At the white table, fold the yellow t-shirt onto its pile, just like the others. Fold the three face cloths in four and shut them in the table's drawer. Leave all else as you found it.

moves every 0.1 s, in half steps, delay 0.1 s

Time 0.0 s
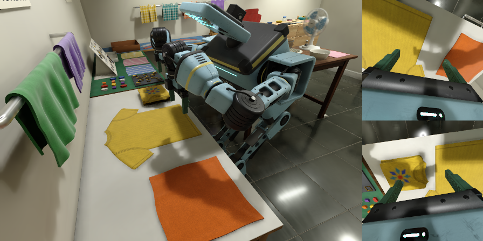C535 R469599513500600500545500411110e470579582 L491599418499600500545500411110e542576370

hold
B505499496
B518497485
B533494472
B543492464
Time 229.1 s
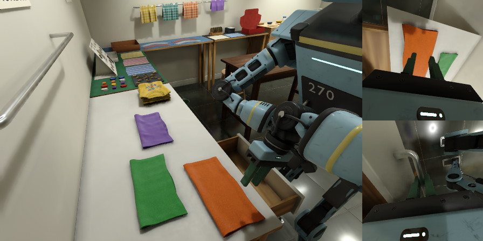C535 R590669392485599495593515533012e544599448 L541616334460590485415457470033e593557272

R516502504501502494500
R516502504499502494500
R516502504499502494500
R516502504501502494500
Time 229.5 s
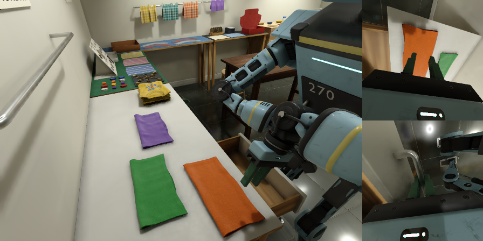C535 R593669393489599496594511533012e544600449 L541616334460590485415457470033e593557272

R516502504501502494500
R516502504501502494500
R516502504501502494500
R516502504499502494500
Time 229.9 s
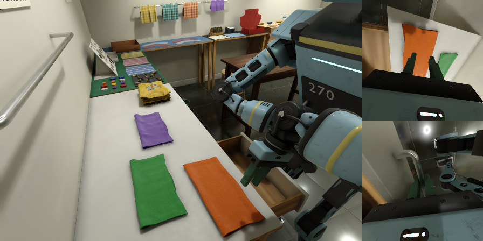C535 R595669394492600498594508534012e545600449 L541616334460590485415457470033e593557272

R516502504499502494500
R514500503
R514500503
R514500503
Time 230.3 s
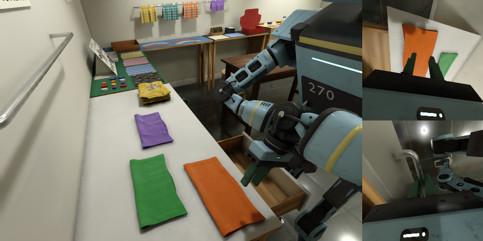C535 R598669395495600498594506534012e546601449 L541616334460590485415457470033e593557272

R514500503
R514500503
R512500501
R508500500
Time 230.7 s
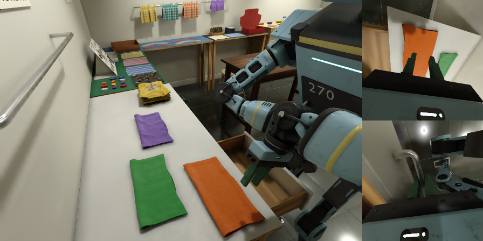C535 R600669396495600498594506534012e546602449 L541616334460590485415457470033e593557272

hold
hold
R500500500500500500500
hold
hold
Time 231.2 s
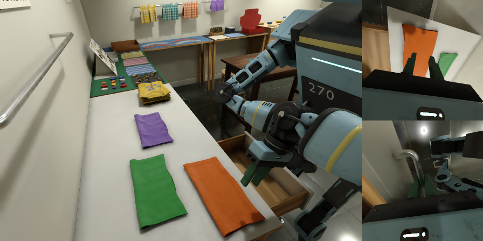C535 R600669396495600498594506534012e547602449 L541616334460590485415457470033e593557272

hold
R500500500500502500513
hold
hold
hold
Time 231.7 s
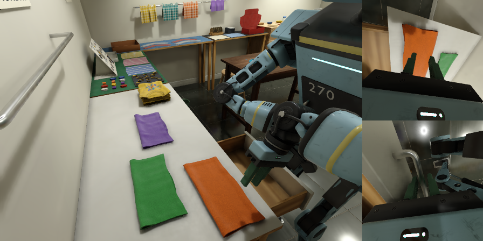C535 R600669396495600498594506534025e547602449 L541616334460590485415457470033e593557272

R500496500
R502474499500502498500
R502446499
R502432499500502498500
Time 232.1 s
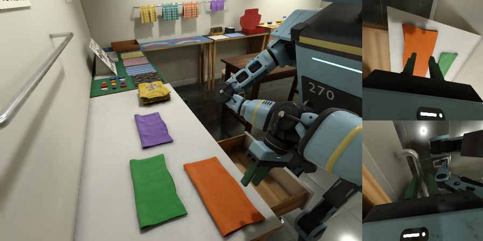C535 R600663396495600498594505533025e546601449 L541616334460590485415457470033e593557272

R502432500501500496503
R494432501501500496500
R484434500501500496500e474466496
R473436500503500497500e471458501
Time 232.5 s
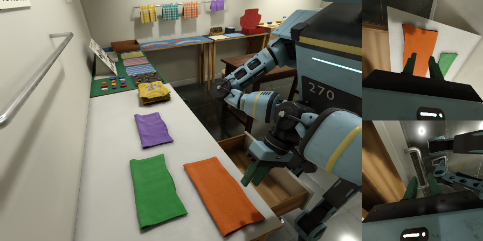C535 R599648396498600499595502533028e542596448 L542616334460590485415457470033e593557272

R465440500503500497504e473454510
R459446498e475456517
R461456499500500498500e477460517
R474474498e487476511
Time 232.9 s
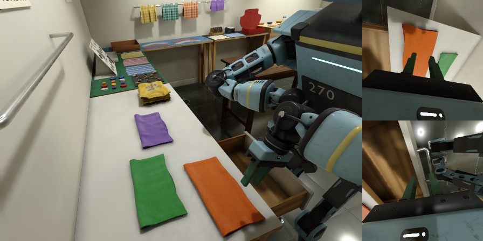C535 R592638396500600500595500532032e537588450 L541616334460590485415457470033e593557272

hold
hold
R500500500
R498498500500500500504
R484492500
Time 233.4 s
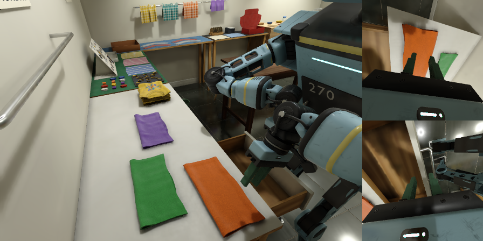C535 R589635396500600500595500533032e536585451 L542616334460590485415457470033e593557272

R467484498
R459478498
R457478498
R455478497
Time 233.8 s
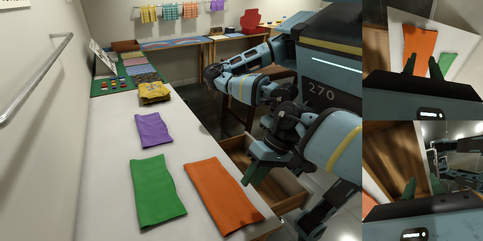C535 R584632395500600500595500532036e534581455 L541616334460590485415457470033e593557272

R456478496
R454480495500498500504
R452480495 L500500500500500500505
R450482494 L502500499503498495500
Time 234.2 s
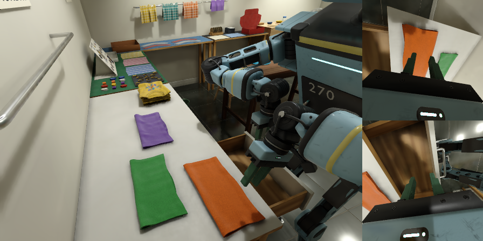C535 R573627395500600500594500533040e532574461 L541616334460590485415457470033e593557272

R450482492 L504500499506494491500
R449484492 L504502499509494488500
R445486489500498502500 L505504497509494488500
R440486485498496501500e495474511 L505502497509494488500
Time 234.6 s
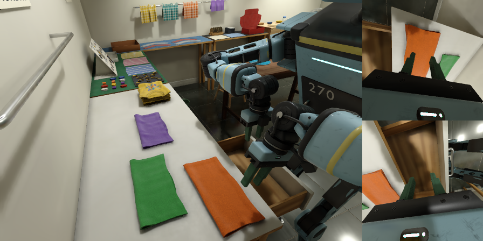C535 R563624393500600500594500533040e532570464 L542616334465593487414463466038e594557271

R436486485498494501504 L506502499510492486505
R432486484497492503500 L506502501508492485500
R429486481495492503500 L506502501508494485500
R425486478495492503500 L504502501510492486500
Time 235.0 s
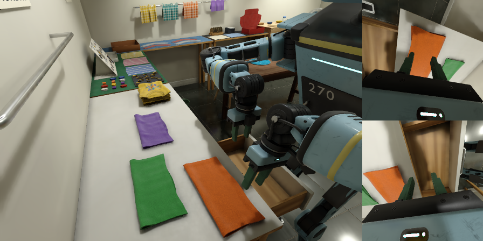C535 R549621390499600498593501538044e531566466 L543617334476597492412474459043e594558271

R423488477495492503500 L506502501512492484500
R424490475495492503500 L506502501510490486500
R426490476495492505500 L503502503509488488505
R431490477495492505500e495486486 L503504505508484494500
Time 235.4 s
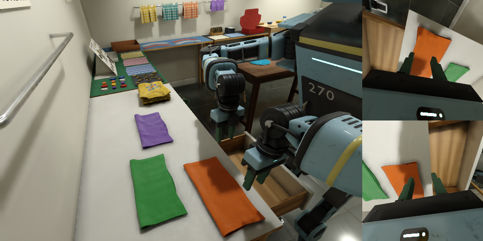C535 R533619385498600495590504543044e530564465 L544617334486599498413487452043e594559271

R440494477497490503500 L502504507505480497500
R450498476498486501500 L502502509504476499500
R459498476498480500504 L500502510504476501500
R465500475499474498500 L501504513504476501500
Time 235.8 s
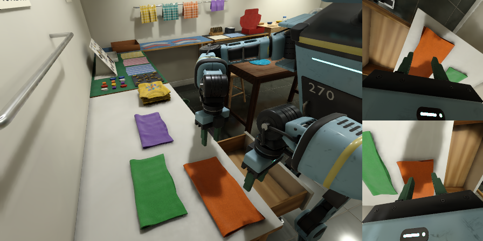C535 R520617380496600492586507550044e529562462 L545618336490600501421493439048e594561271

R472502473499470496500 L503504515504474499503e494502507
R477504468501470496500 L502504519504474499500
R479504466501470496500 L499504520504474501500
R482506465501468496500 L499506520504474501497
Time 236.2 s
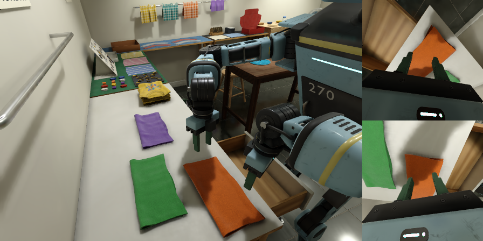C535 R513618373502600492572504569048e528562452 L545618339490599502435495424051e593562273

R486506464501468496500 L499506520504472499500
R490508463501470496500 L497506520504472499500
R492508465499470496500 L497506520504474501500
R495508468499470496500 L496508517504474501500
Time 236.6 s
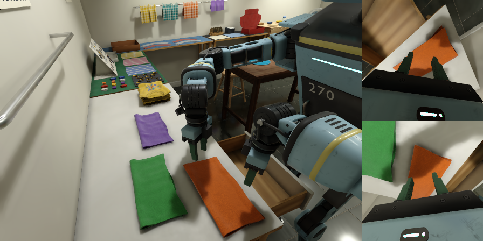C535 R510619367506600493557502582048e528562444 L545620343490599503450498413048e591564275

R499508471501472496500 L494508515504474501500
R501508471501472496500 L493506513502474500500
R502508476500472498500 L493506513502474500504
R501508478500472498500e506494468 L491508512501474502500
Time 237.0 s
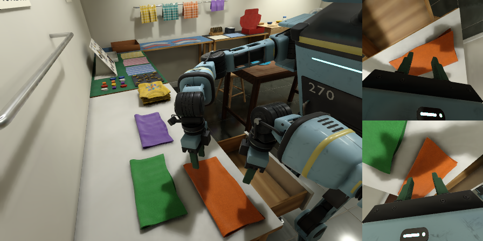C535 R509621360511599496537500593048e529563435 L544621347488599503468499405048e590567278

R503508478500474498504 L491508510500474502500
R503506478498474500500 L490508508500476502500e490500514
R505508481498474500500 L487508509500476502500
R503510480500476500497 L487510509500478502500
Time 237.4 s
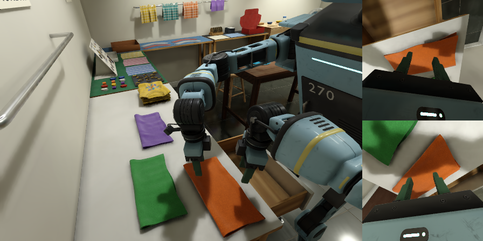C535 R510622355513599498517500598052e531562428 L542623349487599501487500401052e588568281

R505512481500478498500 L490512508500478500500
R504512483500478498500 L490512508500480502503
R504512483500478500500 L490512508500480502500
R506512485500478500500 L490512506500480502497
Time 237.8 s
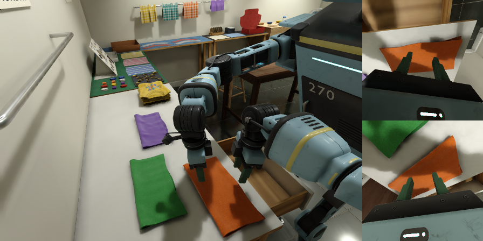C535 R511625351515599500500500600049e533563422 L539625351486599499504499400053e586570284

R505512487500480500500 L490512506501480502496
R505516487500480498505 L490514506502482500500
R505518487500480498500 L490516506500484500500
R505520489500482500497 L491522504500484500500
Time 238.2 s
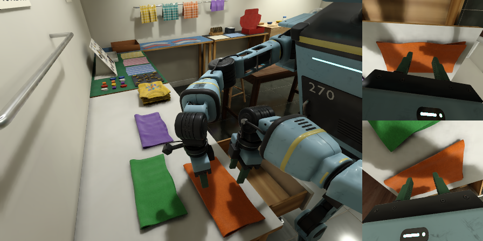C535 R512628348515599503484499599054e535564417 L537628352485599497518500402051e585572287

R506526493498484500500 L493528504500484502500
R509538496500484500500 L491536504500484502500
R509544496500484500500 L491540504500486500500
R507532496500488500500 L495528503500492500500
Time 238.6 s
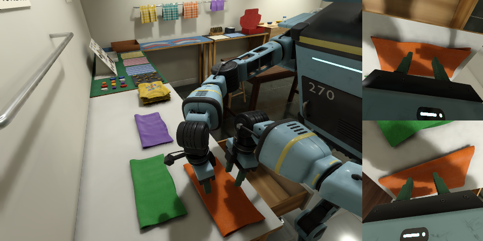C535 R514635346515599505470500595051e538569412 L535635353485599495531500405051e585577291

L498510501
hold
hold
R500502500 L500502500
R500510502 L500510500500498500500
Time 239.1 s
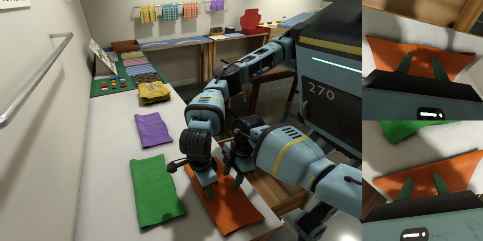C535 R514638346515599506466500594051e538569412 L535638354485599495533500406051e585578292

R501520502498498501500 L500520500500496500500
R502526500 L500526500
R502528500500500500500 L500524500
R502520500 L500518500
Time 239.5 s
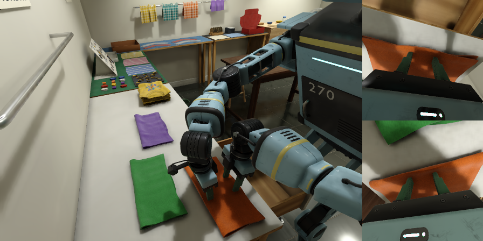C535 R514641346514599505465500594051e539571412 L535641353485599494535500406051e585580292

R502512500 L500512500
hold
R500510500 L500508500
R500508500
hold
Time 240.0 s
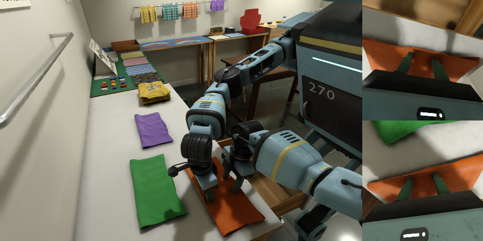C535 R514642346514599505466500594051e539572411 L535642354485599494535500406051e585580292

L500506500
R500506500500500500490 L500506500500500498490
R500506500500500500490 L500508500500500498490
L500506500500500500497
R500506502500500498503
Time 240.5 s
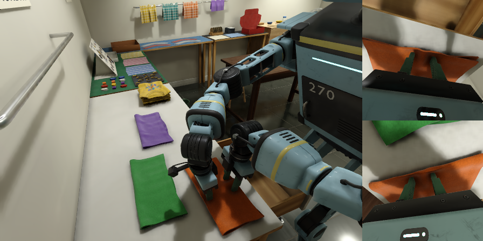C535 R514642346514599505466500594041e539572412 L535642354485599495535500406043e585580293

R500508502500500498495 L500508500500500500492
R500508500500500500490
L502506499500500500490
R500506500500500500504
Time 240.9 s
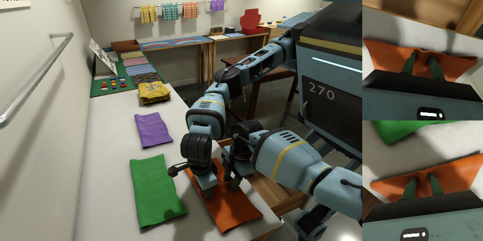C535 R514642346514599505465500594034e539572411 L535642354485599495535500406030e585580293

L500508498500500498510
R500508500
hold
hold
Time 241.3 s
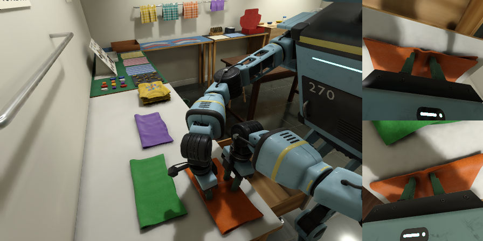C535 R514642346514599505465500594038e539572412 L535642354485599495535501406038e585580292

R500508502500500500490 L500508498498500500490
R500508502500500500490 L500508498498500500490
hold
R502508500500500498503 L500506500500500498503
R502508500500500498495 L500506500500500498496
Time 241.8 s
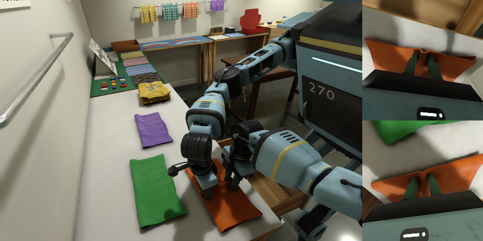C535 R514642346514599505465500594031e539572412 L535642354485599494535500406030e585580293

R500508500500500500490 L500508498500500500500
hold
R500508502502500500503
R500508500502500499496 L500508498500500498490
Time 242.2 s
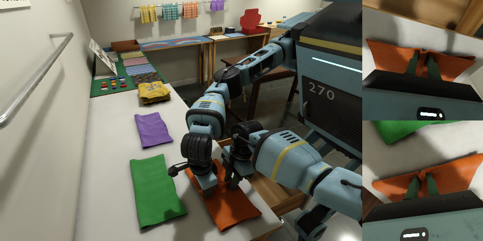C535 R514642346514599505465500594022e539572412 L535642354485599495535500406025e585580292

L502508499500500498490
L502508500500500500503
hold
R500508502500500500491 L500508498500500500491
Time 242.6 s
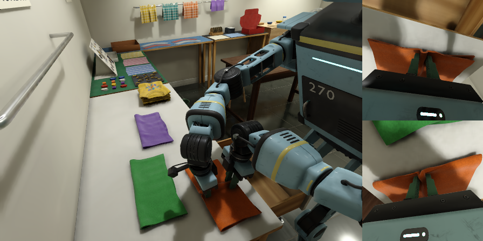C535 R514642346514599505465500594019e540572411 L535642354485599495535501406019e585581292

R500508502500500500491 L500508498500500498491
L500508498499500498491
R500508502
hold
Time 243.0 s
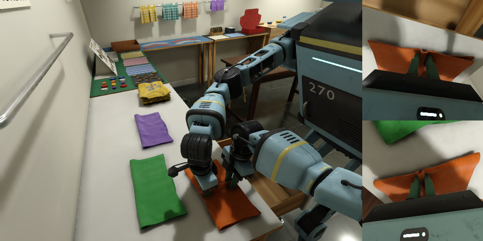C535 R514642346514599505465500594012e539572411 L535642354485599495535500406019e585580293

hold
R500508502500502500495 L502506500500500500495
hold
R500510502500500500495 L502508500500502498495
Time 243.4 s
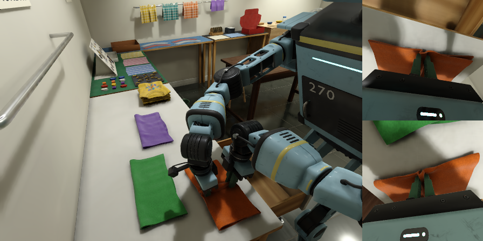C535 R514642346514599505466501594010e539572412 L535642354485599494535500406010e585580293

R500508502500500500495 L502508500500502498495
R500508502502500500495
hold
L502508500500500500495
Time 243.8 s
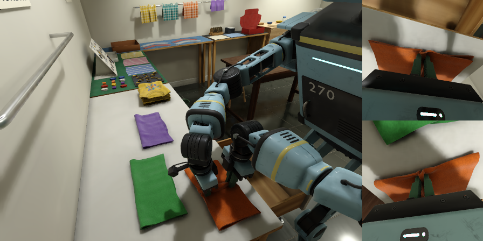C535 R515642346514599505466500594009e539572412 L534642354485599495535500406009e585580293

hold
L502508500500500498500
hold
hold
